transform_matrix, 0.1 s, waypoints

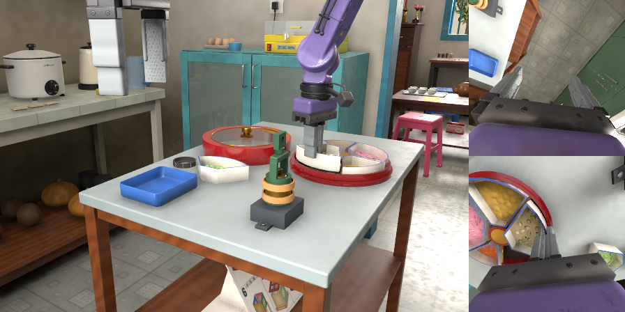R 420 -226 65, 0 0 -100, 58 82 0, 4. L 595 245 281, 0 0 -100, 0 100 0, 94. Base. Camera 375 671 339, 23 -92 -31, -97 -24 0
right matrix: -0.815 0.579 0.001 0.420 0.579 0.815 0.001 -0.226 0.000 0.001 -1.000 0.065; gripper: 0.004
left matrix: -1.000 0.000 0.000 0.595 0.000 1.000 0.000 0.245 0.000 0.000 -1.000 0.281; gripper: 0.094
base: 0.000 0.000 0.000

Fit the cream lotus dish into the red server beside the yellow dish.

right matrix: -0.815 0.579 0.000 0.419 0.579 0.815 0.000 -0.226 0.000 0.000 -1.000 0.061; gripper: 0.000
base: 0.001 0.000 0.000
